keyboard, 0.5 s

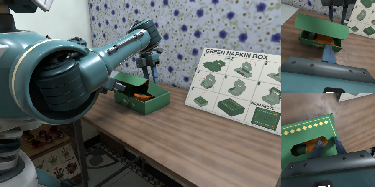R 49 295 905, 21 96 -20, 68 -29 -67, 40. L -86 292 806, 61 50 62, 71 0 -70, 0. Base. Camera 421, 0 37 93, 100 1 0

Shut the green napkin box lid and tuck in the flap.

R> a2 s2 e1 L> d36 r9 w29 k2 j2
